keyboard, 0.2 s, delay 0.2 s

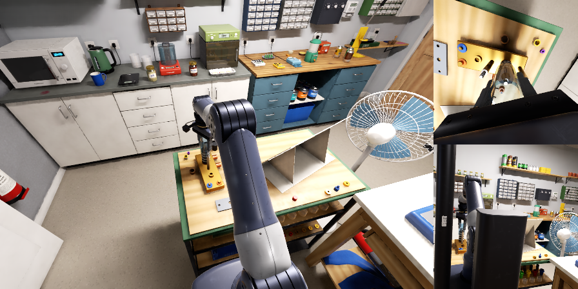R -56 598 640, 0 100 0, -74 1 67, 50. Base. Camera 759, 0 68 73, 100 0 0

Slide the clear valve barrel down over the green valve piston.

> f9 x10
